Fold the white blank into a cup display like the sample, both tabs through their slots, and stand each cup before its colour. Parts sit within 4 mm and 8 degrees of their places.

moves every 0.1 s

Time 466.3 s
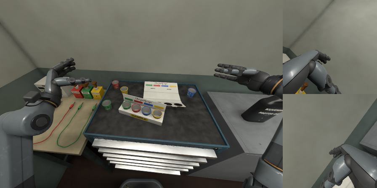C543 R587548344416508554553531579096t517487622i529606624m506607625r482607621e598611249 L435548339562506578572537440096t517513622i529394624m506393625r482393621e415619225

hold
B499500494
B498500479
R501500499 B496500461
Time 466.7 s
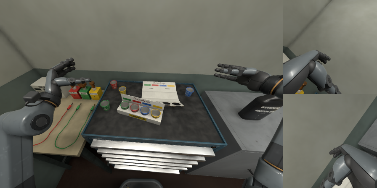C543 R587548344416508554553531579096t517487622i529606624m506607625r482607621e598611250 L435548339562506578572536440096t517513622i529394623m506393625r482393621e416619224

L502499500 B496500451
B496500456
L501500500 B497500474
L498501500
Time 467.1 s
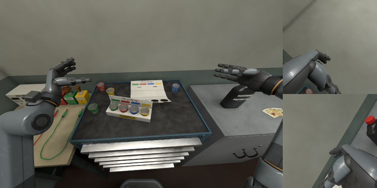C543 R587548344416508554553531579096t517487622i529606623m506607625r482607621e597611249 L435548339562506578572537440096t517513622i529394623m506393625r482393621e415619226

R496499501
hold
L500500500
hold
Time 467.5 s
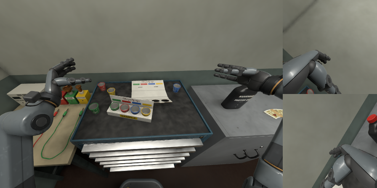C543 R586548344416508554553531579096t517487622i529606623m506607625r482607621e598611249 L435548339562506578572536440096t517513622i529394623m506393625r482393621e415619225

hold
hold
hold
hold
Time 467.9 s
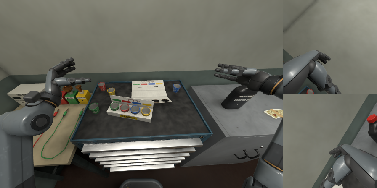C543 R586548344416508554553531579096t517487622i529606623m506607625r482607621e598611249 L435548339562506578572536440096t517513622i529394623m506393625r482393621e415619225

hold
Rm500499500
Rm500485500r501492501
Rm500453486r503463497
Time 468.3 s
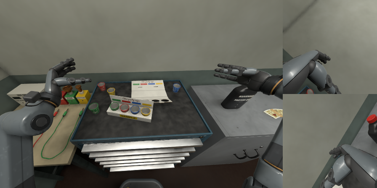C543 R586548344416508554553531579096t517487622i529606623m506598625r482602622e598611249 L435548339562506578572536440096t517513622i529394623m506393625r482393621e415619225

Ri500499500m500445466r505438472
Rm500457454r504446451
Rm500481464r502471455
Rr500493475
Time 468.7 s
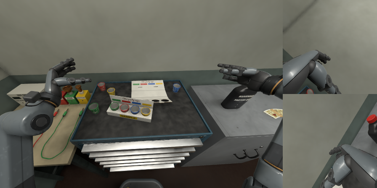C543 R586548344416508554553531579071t517487622i529605624m506545578r487540575e598611249 L435548339562506578572536440096t517513622i529394623m506393625r482393621e415619225

Rm500498494
Rr500500494
R497503507499499498500t500505501i499493501
R493510519498498493500
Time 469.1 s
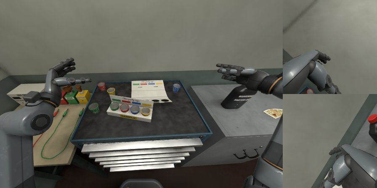C543 R585549346416511553553530579066t517490623i529601624m506544575r487540568e598611250 L435548339562506578572537440096t517513622i529394623m506393625r482393621e415619226

R489518528496497489500
R487524531495497486500t500505501i500497501
R488528530495497484500t500503501i500500501e507491513 L499500500
R489529527495496483500e506490513
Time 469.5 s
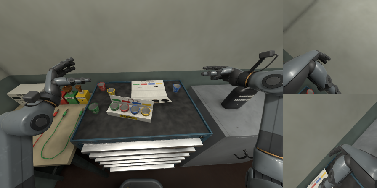C543 R580561359418532547555524580060t517494624i528598625m506544575r487540567e602607254 L435548339562506578572536440096t517513622i529394623m506393625r482393621e415619225

R490528525495496483500e507489512 L500500500
R490528525495497483500e507488513 L501500500
R489530525494497483500e506489514
R488531525494496484500e504489516
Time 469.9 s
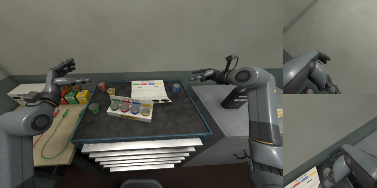C543 R576574370427556539556516581060t517495624i528598626m506544575r487540567e605602260 L435548339562506578572536440096t517513622i529394623m506393625r482393621e415619225

R488531524495496484500e502490516
R488532523496497486500e500493515
R490528518497498489500e498496512
R492521512498499493500e496499507
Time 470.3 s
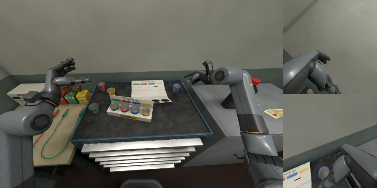C543 R572587378437571532555511583060t517495624i528598626m506544575r487540567e605599267 L435548339562506578572536440096t517513622i529394623m506393625r482393621e415619225

R495512506
R498505502500500499500
hold
hold
hold
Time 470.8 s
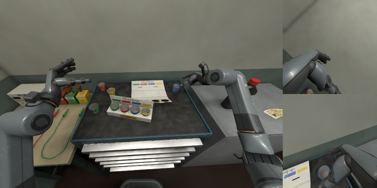C543 R571590380438572532555510583060t517495624i528598626m506544575r487540567e604599268 L435548339562506578572536440096t517513622i529394623m506393625r482393621e415619225

R496512503t500505500i500496500
R491524507t500510500i499491500
R490526507t500510499i499490499
R491521505t499509499i499491499
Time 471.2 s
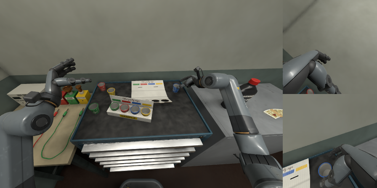C543 R568598382438572531555511583047t517503624i527590625m506544575r487540567e602601267 L435548339562506578572536440096t517513622i529394623m506393625r482393621e415619225

R495513503t499510500i499491500e494507499
R497507501t500512500i499488500
Rt500501500i499495500
R499501500t501503500i500497500m500500498r500500498
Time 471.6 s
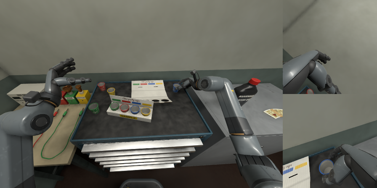C543 R567602383438572532555511583030t517514624i526578625m506544575r487540567e600603267 L435548339562506578572536440096t517513622i529394623m506393625r482393621e415619225

R500500500t500498500i500498500m500500499r500500499
Rt500502500i499495500m500500501
Rt500503500m500500501r500500501
Rt500505500
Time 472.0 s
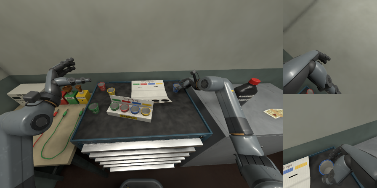C543 R567602383438572532555511583029t517514624i526575625m506544575r487540566e600603267 L435548339562506578572536440096t517513622i529394623m506393625r482393621e415619225

R500498499t500503500i500497500
R501492495t501505500i500494499m500500497r500500497
R502485489
R504481476500498500500t501506500i500493499m500500497
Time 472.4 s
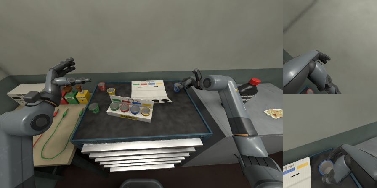C543 R567597379438572531554510583028t517515624i526574625m506544572r487540564e602602266 L435548339562506578572536440096t517513622i529394623m506393625r482393621e415619225

R506482463500496500500m500500497r500500497e511500476
R508485454500495501500t500506499m500500497r500500497e511503468
R509490451500494501500m500500497e510503463
R509494450499493500500e508503460
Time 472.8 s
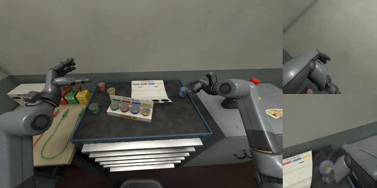C543 R571592360436572527548510587026t516516624i526573625m506544569r487540561e607603253 L435548339562506578572537440096t517513622i529394623m506393625r482393621e415619225

R508497449499492500500m500500498r500501499e504503458
R509500449500492500500e501504455
R509502449500492500500e497505454
R509505449500492500500e492505453
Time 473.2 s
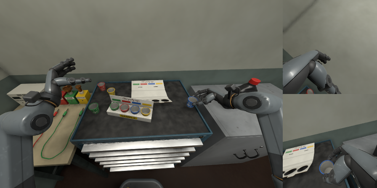C543 R574592337434572520538510592026t516516623i526572625m506544567r487541560e607605233 L435548339562506578572536440096t517513622i529394623m506393625r482393621e415619225

R508508450499493500500e487504452
R507513455499495501500
R506516463500496501500
R504517476
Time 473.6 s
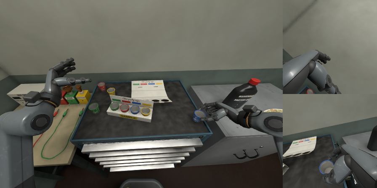C543 R577598320432572515532510594025t516516623i526572625m506544567r487541560e600606213 L435548339562506578572537440096t517513622i529394623m506393625r482393621e415619226

R503516488
R501510496
hold
Rt502506500i500494499r500501499
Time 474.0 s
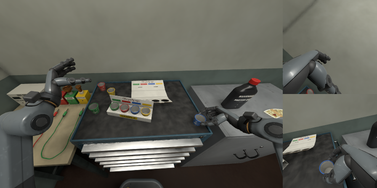C543 R577602317432572514531511594025t516516623i526572625m506544567r487541560e597607208 L435548339562506578572536440096t517513622i529394623m506393625r482393621e415619225

hold
Rt501504500i500496499
R500502500t500501500i500499500r500499500
Rt499499500i500501500r500499501
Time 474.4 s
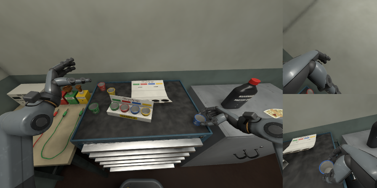C543 R577602318432572514531511594025t517516624i526572625m506544567r487541560e597607208 L435548339562506578572536440096t517513622i529394623m506393625r482393621e415619225

R500502500t499498500i500502500
Rt499498500i500502500
Rt500497500i500503500
R501499499t500494500i500507500m500500501r500500501
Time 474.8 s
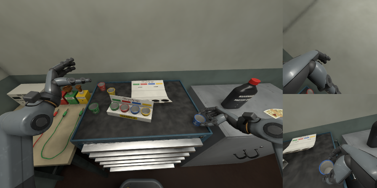C543 R577602318432572514531511594030t516513624i526575625m506544567r487541560e597607208 L435548339562506578572536440096t517513622i529394623m506393625r482393621e415619225

R504499499t500490500i501512500m500500504r500499503
R507497499t500487500i501514500m500500505r500499505
R510490498t501492500m500500505
R513482497m500500504r500500503
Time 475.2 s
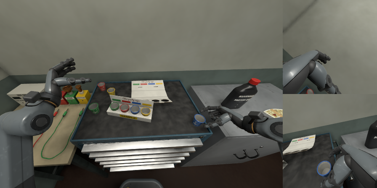C543 R581599317432572515531511594049t516502624i527590625m506544573r487540565e598606208 L435548339562506578572536440096t517513622i529394623m506393625r482393621e415619225

R512475498i500502500e512495510
R510472498e514494512
R506476499r500500501e513493511
R503482499e509494508
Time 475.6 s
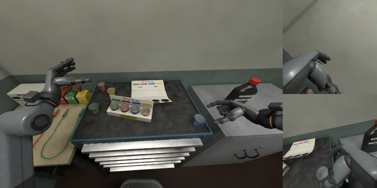C543 R584588316432572515531511594049t517501624i528591625m506544575r487540566e603603212 L435548339562506578572536440096t517513622i529394623m506393625r482393621e415619226

R501490500e505497505
Re501499502
R500500500
hold
hold
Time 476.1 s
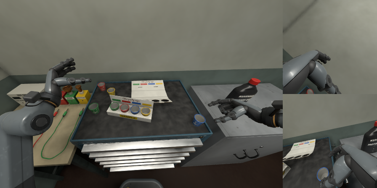C543 R585587316432572515531511594049t517501624i528591625m506544575r487540567e604603213 L435548339562506578572537440096t517513622i529394623m506393625r482393621e415619225

Rt500499500i500502500m500500504r500500501
Rt500494500i501507500m500503520r500499513
Rt500489499i501512499m500524541r500511538
Rt500488498i501512498m500555544r497547552
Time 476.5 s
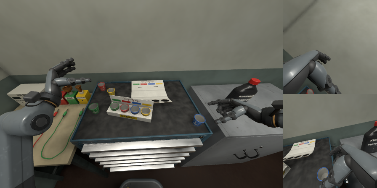C543 R585587316432572515531511594067t517493623i529600625m506554607r487542593e604603213 L435548339562506578572536440096t517513622i529394623m506393625r482393621e415619225

Rt500491498m500553529r495564540
Ri500504499m500539509r496549517
Rm500519500r498526501
Rr499512498
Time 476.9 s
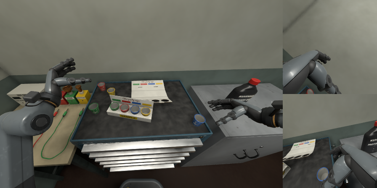C543 R585587316432572515531511594096t517487622i529606623m506605625r483601623e604603213 L435548339562506578572536440096t517513622i529394623m506393625r482393621e415619225

hold
R497500502499501499500
R488499508497506497500
R480499513496511495500
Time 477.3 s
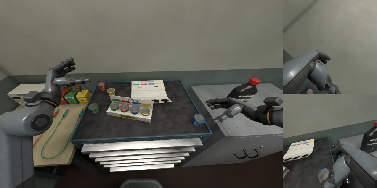C543 R581587318435574517537512592096t517487622i529606623m506607625r482607621e606602215 L435548339562506578572537440096t517513622i529394623m506393625r482393621e415619225

R475500516495515494500
R473500516494516494500
R475501516494516494500e521484532
R477502516495517494500
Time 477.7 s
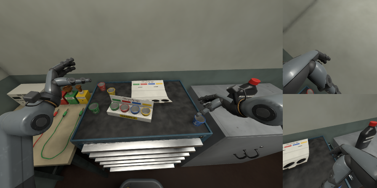C543 R571587326447581524559515579096t517487622i529606623m506607625r482607621e614595224 L435548339562506578572536440096t517513622i529394623m506393625r482393621e415619225

R477502515495517494500
R477502514494517494500
R477503514494517493500e517459559
R477503514494516493500e512450562
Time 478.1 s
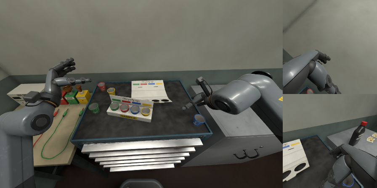C543 R562589332463588529579513560096t517487622i529606623m506607625r482607621e622582247 L435548339562506578572536441096t517513622i529394623m506393625r482393621e415619225

R479503515493517494500e500457565
R480503515494517494500e487473564
R480503514495515494500e480479558
R479504513495513494500e481468551
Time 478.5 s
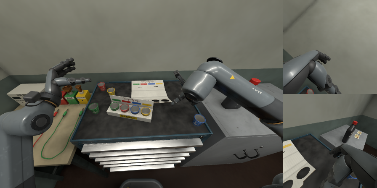C543 R554590339479593529592510537096t517487622i529606623m506607625r482607621e618568274 L435548339562506578572536441096t517513622i529394623m506393625r482393621e415619225

R480504512494512495500e480453545
R481505513495513495500e476450541
R480506514495514494500e469454539 Le500499498
R479507516495514494500e462460537
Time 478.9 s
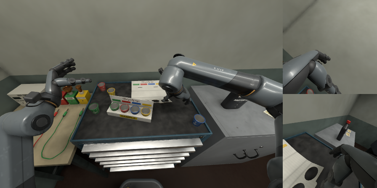C543 R545592345492596526599504516096t517487622i529606623m506607625r482607621e607549293 L435548339562506578572537441096t517513622i529394623m506393625r482393621e415619225

R480508517495512495500e461470531
R484510514497508496500e470482521
R489510509499504498500e482492512
R495505504e492497505
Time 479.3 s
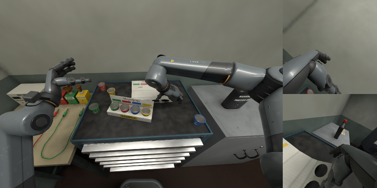C543 R540596350499597523600500505096t517487622i529606623m506607625r482607621e594540302 L435548339562506578572536440096t517513622i529394623m506393625r482393621e416619225

hold
hold
hold
hold
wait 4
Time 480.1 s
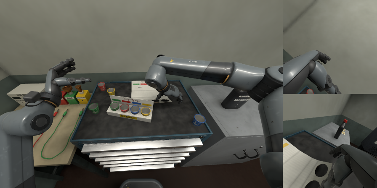C543 R539596350499597523600500506096t517487622i529606623m506607625r482607621e593539303 L435548339562506578572536440096t517513622i529394623m506393625r482393621e415619225

hold
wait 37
R500507503t500508502i499495501m500498500r500498500e498497501
R501514506t500514502i499489501m500493500r501493500e495494502
R501517506500501500500t500517502i499485501m500488500r501488500e493494503
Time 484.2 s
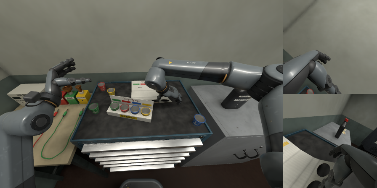C543 R539600352499597523600500505087t517496624i528598625m506603625r482602621e592538303 L435548339562506578572536440096t517513622i529394623m506393625r482393621e415619225

R501516506t500513500i499487500m500488500r501489500e493494503
R500515505t500509500i500495500m500488500r501489500e494496503
R500512503t500504500i500495500m500489500r501490500e496498502
R500509501t500504500m500499500e498499501
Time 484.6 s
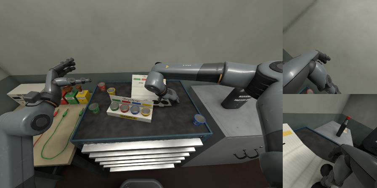C543 R539605354499597523600500505065t517507624i527588625m506588625r484588621e589536304 L435548339562506578572536440096t517513622i529394623m506393625r482393621e416619225

R500505501t500507500i500494500m500501500e497497501
R501504501e497497501
Ri500496500r500499500
Rt500496500i500501500m500495500
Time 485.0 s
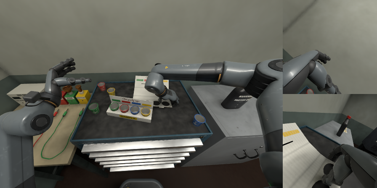C543 R539607354499597523600500505057t517513624i527583625m506590625r484586621e589535305 L435548339562506578572536440096t517513622i529394623m506393625r482393621e416619225

Rt500494500
Rt500494500m500496500
Rt500496500
hold
